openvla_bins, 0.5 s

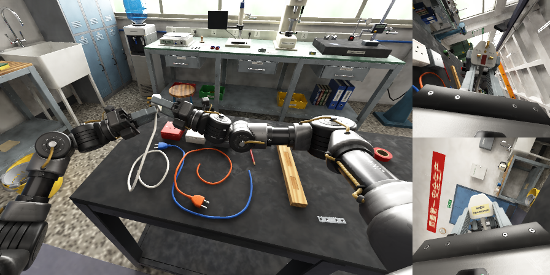R -157 -106 562, -91 -38 15, 2 32 95, 49. L -167 -78 551, 91 -38 13, 1 -31 -95, 26. Base. Head -13 40. Camera 513, 0 -76 -65

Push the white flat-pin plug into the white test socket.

126 125 135 122 140 119 90 83 136 111 128 128 128 61 128 128 128 128 128
